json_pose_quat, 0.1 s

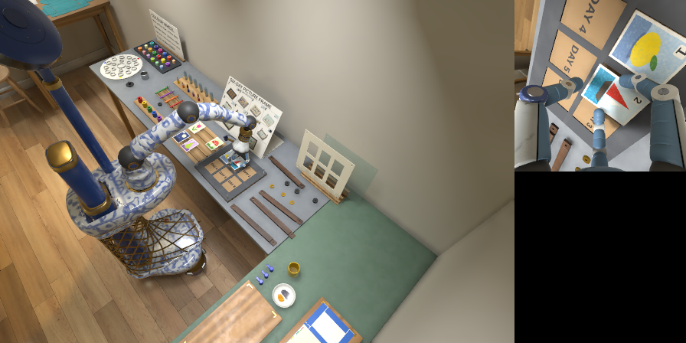R 520 -121 872, -42 -6 -91, 90 11 -42, 58, tips 0 -35 145, 35 18 146, -33 17 146. Base. Camera 48 -1035 2186, 33 49 -81, 83 -56 0
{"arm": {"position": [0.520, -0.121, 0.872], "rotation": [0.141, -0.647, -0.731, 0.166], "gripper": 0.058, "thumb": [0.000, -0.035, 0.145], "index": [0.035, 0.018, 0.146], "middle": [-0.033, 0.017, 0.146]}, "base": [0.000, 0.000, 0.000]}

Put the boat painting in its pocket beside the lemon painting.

{"arm": {"position": [0.519, -0.122, 0.867], "rotation": [0.142, -0.647, -0.732, 0.161], "gripper": 0.044, "index": [0.029, 0.016, 0.145], "middle": [-0.027, 0.016, 0.145]}}
